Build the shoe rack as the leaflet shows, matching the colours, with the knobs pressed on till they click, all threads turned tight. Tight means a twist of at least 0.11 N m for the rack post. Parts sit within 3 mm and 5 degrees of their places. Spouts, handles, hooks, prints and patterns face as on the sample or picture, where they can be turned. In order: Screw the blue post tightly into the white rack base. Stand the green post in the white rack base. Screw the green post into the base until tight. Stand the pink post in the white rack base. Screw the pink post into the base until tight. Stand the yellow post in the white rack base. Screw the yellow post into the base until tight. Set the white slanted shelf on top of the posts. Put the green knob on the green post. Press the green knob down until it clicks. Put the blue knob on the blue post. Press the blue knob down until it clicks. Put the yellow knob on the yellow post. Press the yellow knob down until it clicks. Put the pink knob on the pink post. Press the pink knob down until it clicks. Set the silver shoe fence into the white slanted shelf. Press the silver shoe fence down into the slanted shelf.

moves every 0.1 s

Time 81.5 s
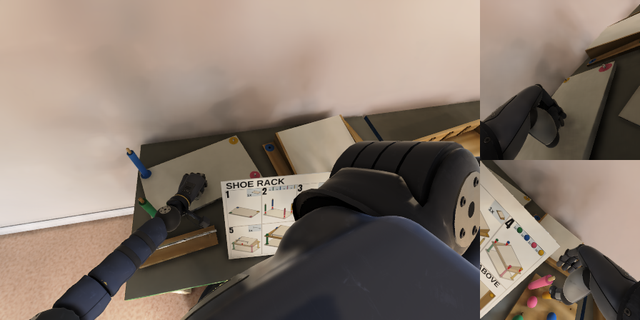C557 R602638321500600500468500595042t515518624i521575625m503575625r487576622l472577609e579609231 L466680340515588544470547417000t521456580i517454624m506457574r490460566l478462560e417615235 E460556

R500509500
R500518500500499500500
R500523500
R500525500
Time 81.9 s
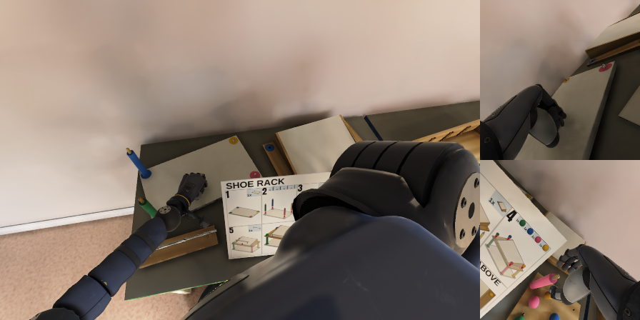C557 R602644321500600500467500594042t515518624i521575625m503575625r487576622l472577609e577611232 L466680340515588544470547417000t521456580i517454624m506457574r490460566l478462560e417615235 E460556

R500523500
R499518500
R499510500
hold
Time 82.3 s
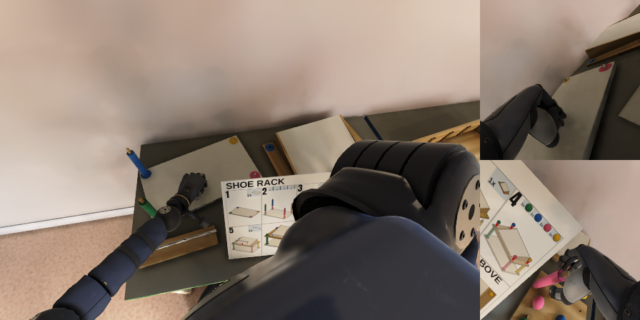C557 R602652321500600500467500594042t515518624i521575625m503575625r487576622l472577609e575612232 L466680340515588544470547417000t521456580i517454624m506457574r490460566l478462560e417615235 E460556

R500500500
hold
Rt500503500i500497500m501497500r500495500l500497500
Rt500511500i500489500m501489500r500488500l500489500
Rt500511500i500489500m500489500r500488500l500489500
